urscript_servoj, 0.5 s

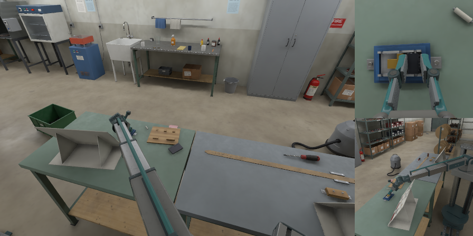R joints 27 82 211 201 -24 -54 54, 883 -506 891, 28 -51 -81, -93 -35 -10, 23. Torso joints 710. Base. Camera 6 99 1716, 47 -66 -58, -81 -58 0
servoj([0.4689, 1.4280, 0.211, 0.201, -0.4215, -0.9379, 0.9448])
rq_move(194)
set_torso([0.710])
set_base([0.000, 0.000, 0.0000])

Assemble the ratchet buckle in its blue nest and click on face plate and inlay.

rq_move(154)
set_base([0.000, 0.000, 0.0001])
